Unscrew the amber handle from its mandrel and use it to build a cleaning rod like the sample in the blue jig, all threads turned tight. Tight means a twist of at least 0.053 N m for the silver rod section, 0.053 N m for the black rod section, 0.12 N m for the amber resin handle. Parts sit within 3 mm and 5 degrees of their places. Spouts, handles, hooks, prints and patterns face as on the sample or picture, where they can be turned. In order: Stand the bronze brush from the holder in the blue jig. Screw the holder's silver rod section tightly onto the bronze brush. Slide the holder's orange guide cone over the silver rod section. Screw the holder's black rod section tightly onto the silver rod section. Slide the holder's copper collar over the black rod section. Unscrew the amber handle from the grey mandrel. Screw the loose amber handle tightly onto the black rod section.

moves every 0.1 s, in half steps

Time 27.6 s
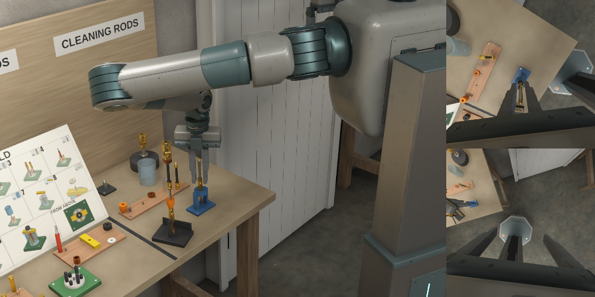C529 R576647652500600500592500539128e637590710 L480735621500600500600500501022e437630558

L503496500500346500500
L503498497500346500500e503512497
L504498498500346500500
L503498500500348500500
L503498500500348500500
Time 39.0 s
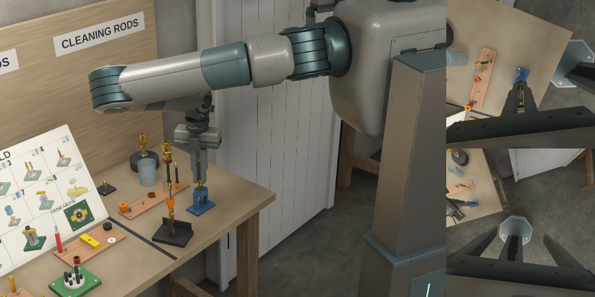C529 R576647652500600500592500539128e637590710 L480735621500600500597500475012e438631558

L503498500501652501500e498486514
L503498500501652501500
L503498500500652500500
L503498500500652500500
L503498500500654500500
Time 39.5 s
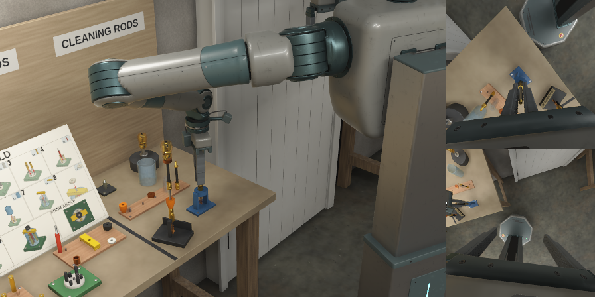C529 R576647652500600500592500539128e637590710 L480735621500600500517500402012e437629560

L503498500501654499500e498482511
L503498500501654499500
L503498500500652500500
L503498500500652500500
L503498500500652500500e498482517
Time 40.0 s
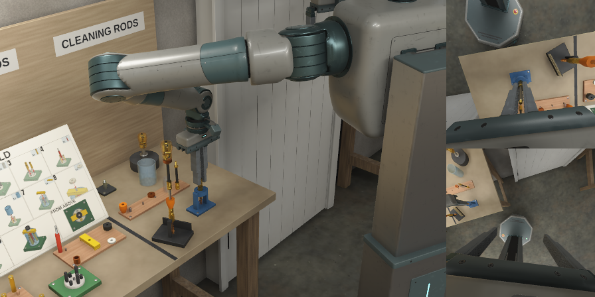C529 R576647652500600500592500539128e637590710 L480735621500600500424500435012e437626562

L503498500500654500500
L503498500500654500500
L503498500500650500500
L503498500501630499500
L503498500501602499510
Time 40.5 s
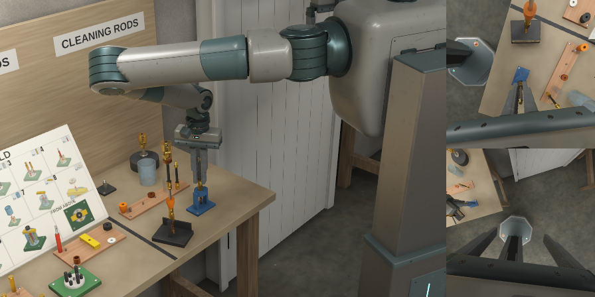C529 R576647652500600500592500539128e637590710 L480735621500600500405500531012e436623564

L503498500501566499500e499486510
hold
hold
hold
hold
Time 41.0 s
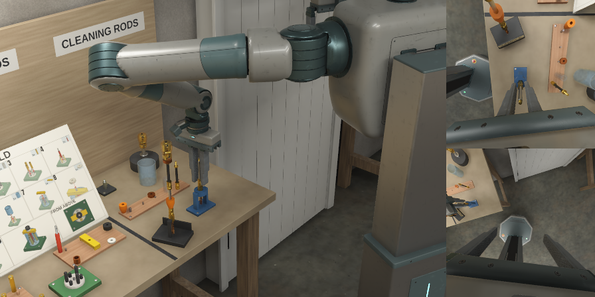C529 R576647652500600500592500539128e637590710 L480735622500600500418500557022e436621565

hold
L501496499499454501500
L503496500499408501500
L503498497500372500500
L503498497500356500500
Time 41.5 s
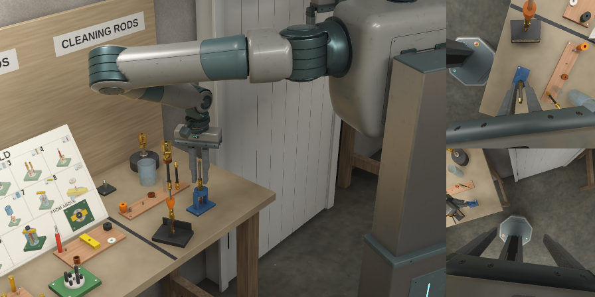C529 R576647652500600500592500539128e637590710 L480735622500600500401500514022e436623564

L503498497501350501500
L501498499500348500500e501514490
L501498499500348500500
L503498500500348500500
L503498500500348500500
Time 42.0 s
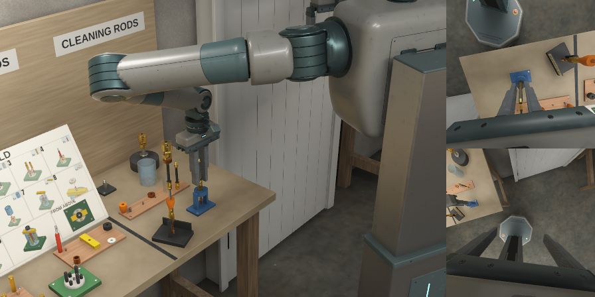C529 R576647652500600500592500539128e637590710 L480735622500600500438500422022e437626561

L503498500500346500500
L501498499500346500500e503514494
L503498497499346501500
L503498497499348501500
L503498500500348500500
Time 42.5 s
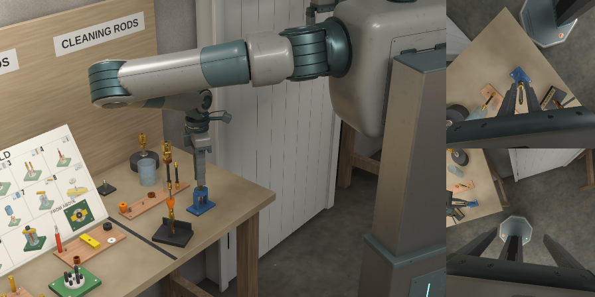C529 R576647652500600500592500539128e637590710 L480735621500600500536500407022e437629559

L503498500500348500500
L503498500500348500500e503512497
L503498497500346500500
L503498497500346500500
L501498499500346500500
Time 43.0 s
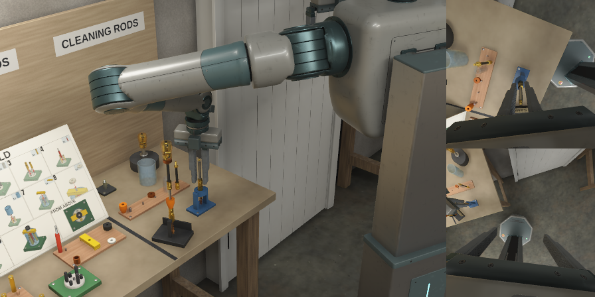C529 R576647652500600500592500539128e637590710 L480735621500600500599500485022e438632557

L503498500500348500500e503512500
L503498500500348500500
L503498500500348500500
L503498500500348500500
L503498497500348500500
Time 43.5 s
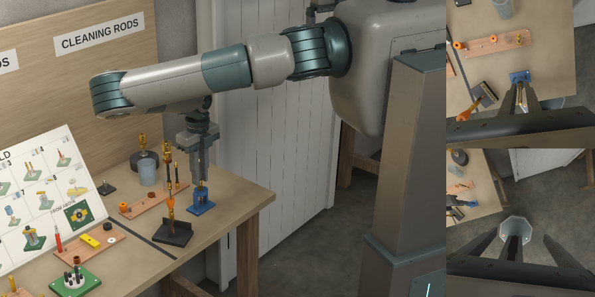C529 R576647652500600500592500539128e637590710 L480735622500600500564500577022e438634556

L503498497500346500500e503510497
L504498498500346500500
L503498500500346500500
L503498500500352500500
L503498500500370500500
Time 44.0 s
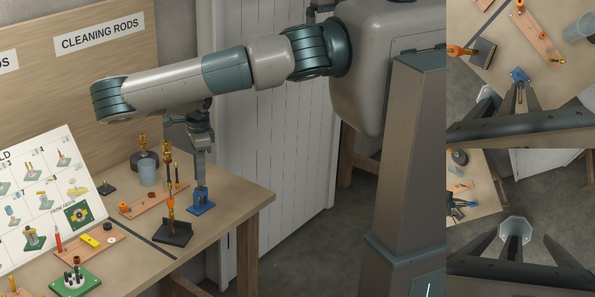C529 R576647652500600500592500539128e637590710 L480735621500600500466500594022e439637554

L501498499500396500500
L501498499500434500500
hold
L503498500501486501500
L503498500501496501487
